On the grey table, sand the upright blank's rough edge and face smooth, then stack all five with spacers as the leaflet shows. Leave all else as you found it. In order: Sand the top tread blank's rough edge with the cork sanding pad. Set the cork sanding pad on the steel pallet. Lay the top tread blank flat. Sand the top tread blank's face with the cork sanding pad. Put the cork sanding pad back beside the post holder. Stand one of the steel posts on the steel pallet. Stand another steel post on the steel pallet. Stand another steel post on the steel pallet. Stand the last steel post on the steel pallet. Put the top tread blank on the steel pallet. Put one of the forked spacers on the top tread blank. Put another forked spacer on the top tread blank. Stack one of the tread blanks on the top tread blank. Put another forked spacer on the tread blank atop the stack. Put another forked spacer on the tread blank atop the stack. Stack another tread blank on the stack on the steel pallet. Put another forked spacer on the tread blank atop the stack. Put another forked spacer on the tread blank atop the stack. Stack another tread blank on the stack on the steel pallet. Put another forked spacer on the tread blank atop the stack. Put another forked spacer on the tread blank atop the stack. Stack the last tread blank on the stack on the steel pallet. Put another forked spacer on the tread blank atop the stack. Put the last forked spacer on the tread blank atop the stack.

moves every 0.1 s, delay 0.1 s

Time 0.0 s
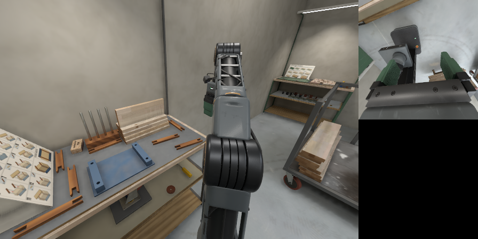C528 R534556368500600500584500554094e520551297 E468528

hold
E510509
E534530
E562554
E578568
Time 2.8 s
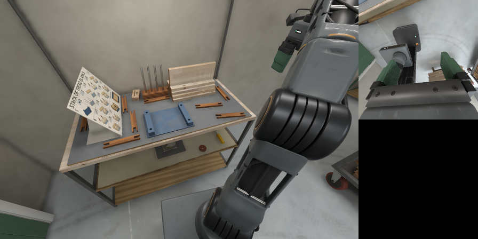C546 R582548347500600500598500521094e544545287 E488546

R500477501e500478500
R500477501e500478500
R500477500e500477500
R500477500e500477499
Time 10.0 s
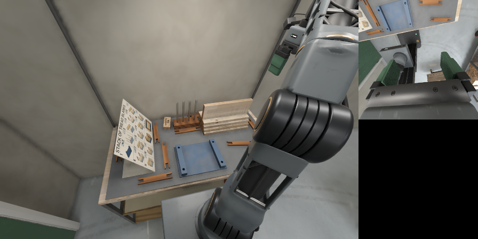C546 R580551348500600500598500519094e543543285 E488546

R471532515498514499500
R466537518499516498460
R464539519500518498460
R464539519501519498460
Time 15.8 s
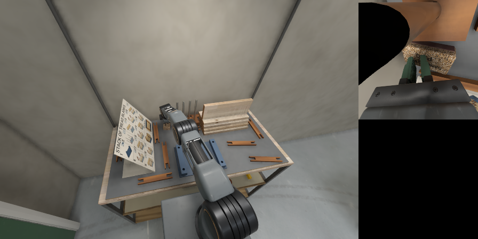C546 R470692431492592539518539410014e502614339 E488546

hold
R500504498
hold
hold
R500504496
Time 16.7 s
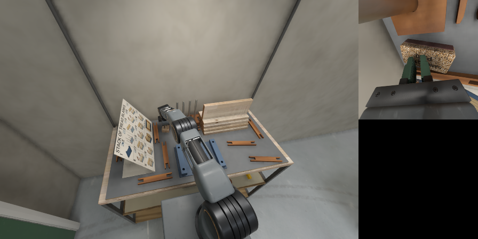C546 R469693425493594534518534408013e501609338 E488546

hold
R500504499
hold
hold
R500495500
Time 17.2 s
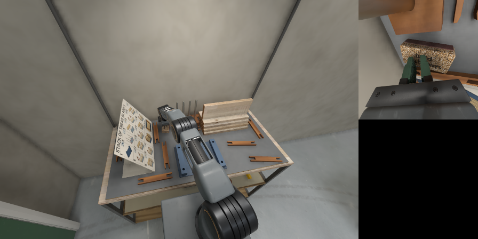C546 R469693425493594533518534408014e501609338 E488546

R501490499500498499540
R501487500501492497540
R502489500501486494540
R502491501501480491540
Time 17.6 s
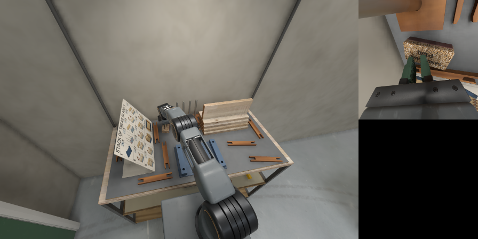C546 R469689424494594533527534410014e501606338 E488546

R502493500501476489540
R502495500501475489540
R502497500501474489534
R501498500502474489500
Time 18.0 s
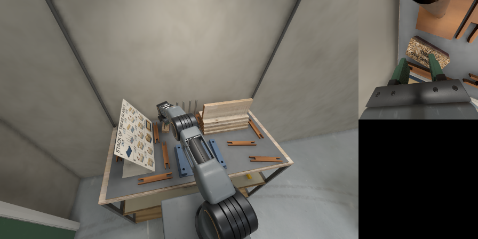C546 R470686424497594533560528425050e501604337 E488546

R500499500502474489500
R500499500502474489500
R500499500501474489500
R501498500501475489500
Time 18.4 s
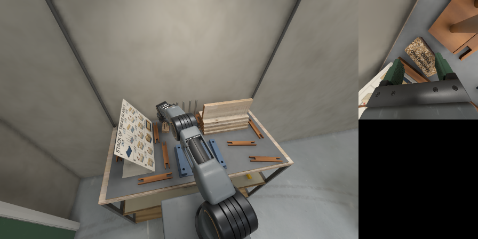C546 R470686424499594535588518455070e501603337 E488546

R501498500502475489500
R501500500502476490500
R501503499501479491500
R500508500501487494500
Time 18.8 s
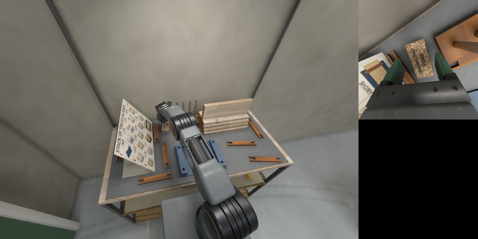C546 R471685424501593537599503490070e500602336 E488546

R500512500500494498500
R500509500
R501503500500500500500
hold
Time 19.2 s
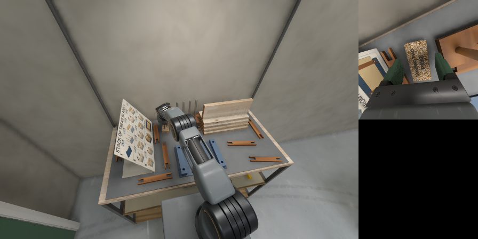C546 R471689424501593537600500499070e500604337 E488546

R500500500
hold
hold
hold
R499506501
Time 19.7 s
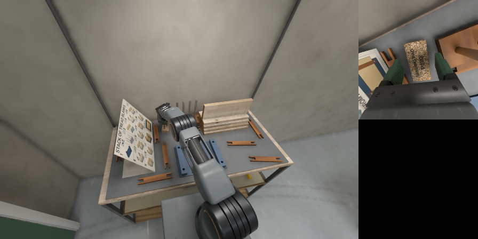C546 R471689424501593538600500499070e500604337 E488546

R498513501500499500500
R498520501
R499521501
R500518500
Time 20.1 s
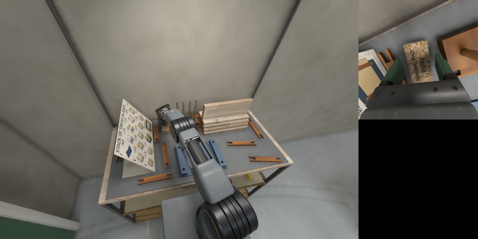C546 R470694425501593537600499499070e500609337 E488546

R500512500
R500506500
hold
hold
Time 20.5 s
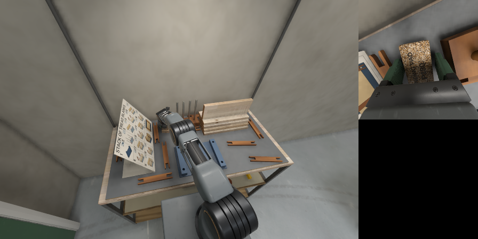C546 R470699425501593537600500499070e500613338 E488546

R500500500500500500460
R500500500500500500460
R500500500500500500460
R500500500500500501460
R500500500500500501460
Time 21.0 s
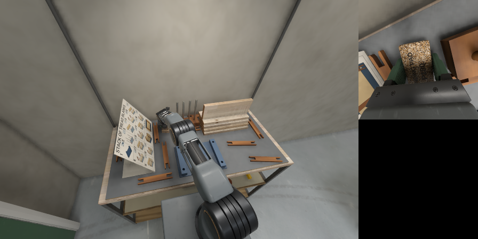C546 R470699425501593538600500499056e500614338 E488546

R500500500500500500490
R500500500500500500490
R500500500500500500490
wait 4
R500493500
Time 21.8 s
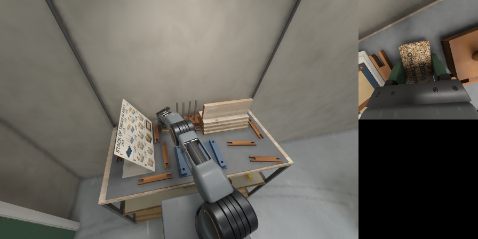C546 R470699425500593538600500499055e500613338 E488546

R501484500
R502469498
R505458495
R508451491500499500500
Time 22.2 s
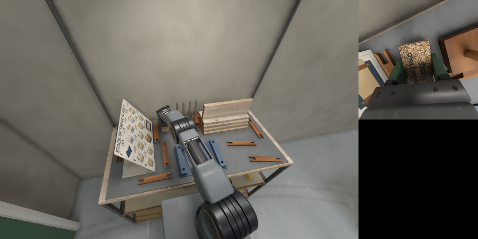C546 R470693424500593538600500499055e500607337 E488546

R512450486
R514450482499499500500
R515451480499499500500
R515452478500498499500
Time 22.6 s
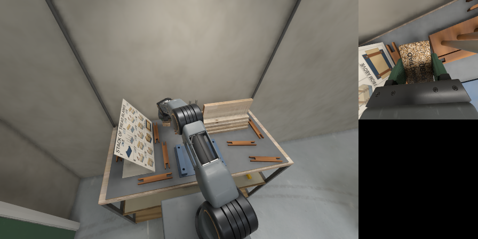C546 R475672419499593538600500501055e504586332 E488546

R516453477500497499500
R517453479499496500500
R519453483499495500500
R521453493499494500500
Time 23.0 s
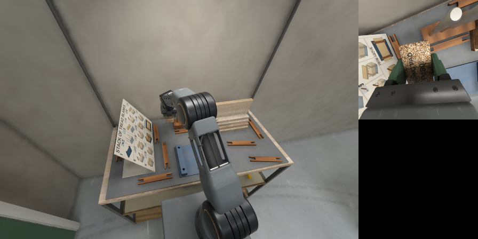C546 R481652410498592538600500505055e510567321 E488546

R522452502500494500500
R523452512500494500500
R523455518500495500500
R521458521500495500500
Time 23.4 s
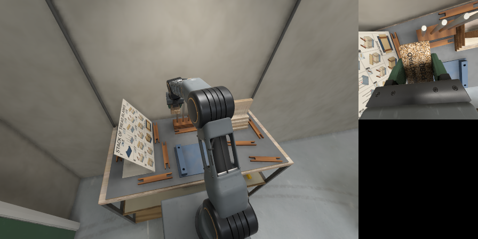C546 R490632410495593537599500514055e516559315 E488546

R519462521500496500500
R514471516500497500500
R509482511500498500500
R504493505
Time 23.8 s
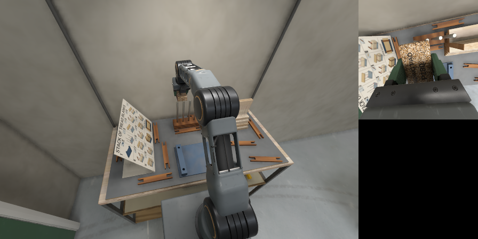C546 R498616417492593537598500520055e520560317 E488546

hold
hold
R500499500
hold
B499500503
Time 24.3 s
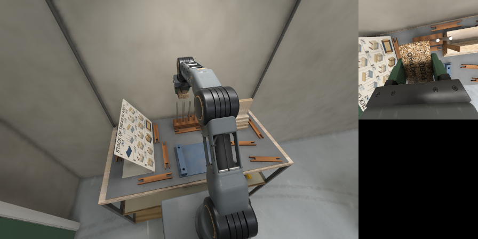C546 R500615419492593537598500521055e520561318 E488546

B497500509
B494500517
B491500524
R499500499 B489500530
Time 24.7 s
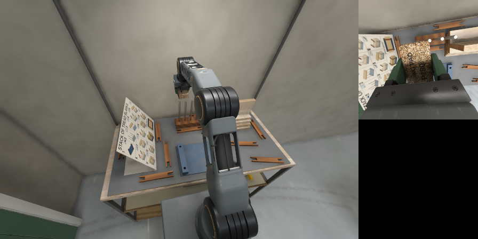C546 R500615419492593537598500521055e521561319 E488546

B487500536
B484499542
B482499548
R499499499 B480499553
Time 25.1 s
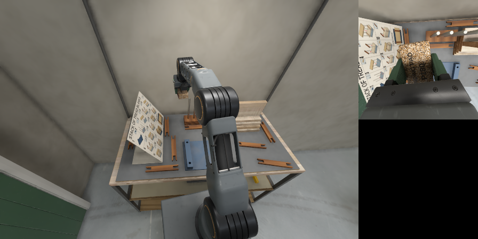C546 R499615419492593537598500521055e521561319 E488546

B478499558
B476499563
R500499499 B474498568
B473498572
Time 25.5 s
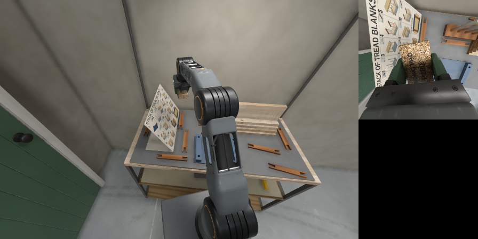C546 R499615419492593537598500521055e522561320 E488546

B472498575
R500499500500499500500 B471498576
B469498581
B468497583
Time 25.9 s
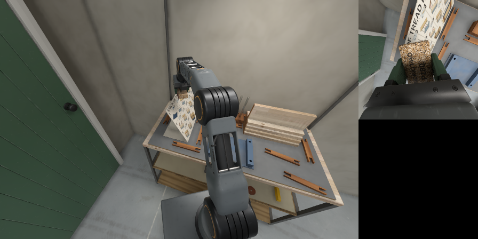C546 R499615419492593537598500522055e522561320 E488546

B467497586
R500500499 B468497586
B468497585
B467497586
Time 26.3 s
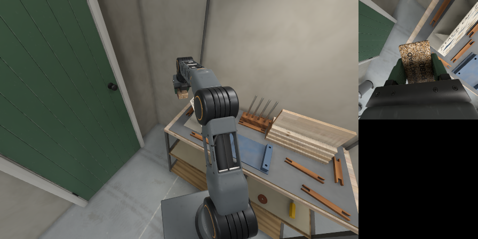C546 R499615419492593537598500522055e522561320 E488546

B467497585
B467497585
B468497584
B469497582
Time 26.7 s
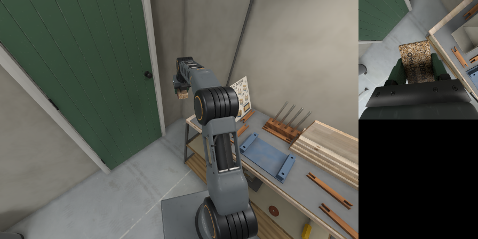C546 R499615419492593537598500522055e522561320 E488546

B470497579
B471497575
B472498572
B474498568
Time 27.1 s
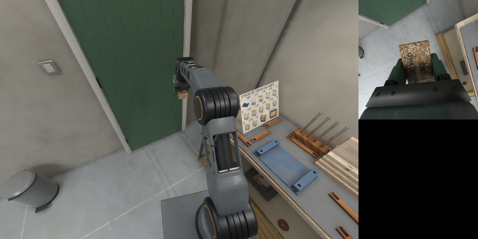C546 R499615419492593537598500522055e522561320 E488546

B475498565
B477498562
R501499500 B479498555
B481498550
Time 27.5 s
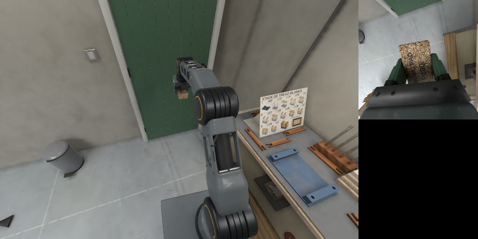C546 R499615419492593537598500522055e521561320 E488546

B484498544
B486499538
B488499533
R501500500 B490499527
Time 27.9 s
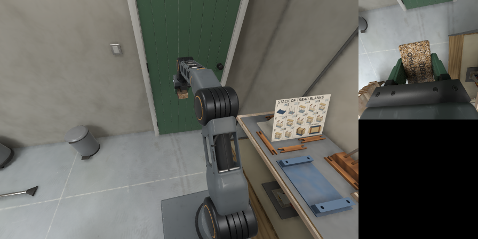C546 R499615419492593537598500522055e521561319 E488546

B493499521
R501500501 B495499514
R502500501500501500500 B498499508
R501500500
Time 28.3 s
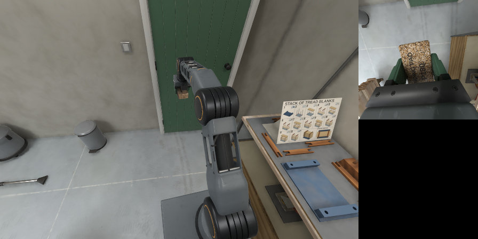C546 R499615419492593537598500521055e520561318 E488546

hold
hold
hold
hold
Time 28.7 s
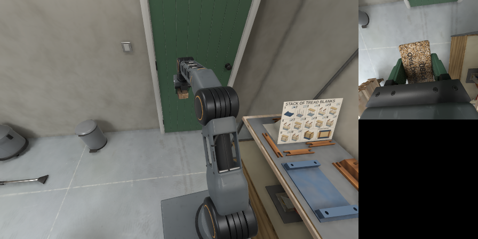C546 R500615419492593537598500521055e520561318 E488546

hold
hold
B500500500
B498500496
B494500487
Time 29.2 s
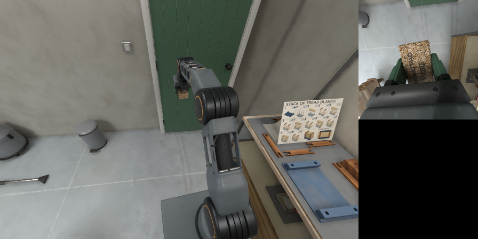C546 R500615419492593537598500521055e520561318 E488546

B488500474
R502499499 B483501460
B478501448
B473502438
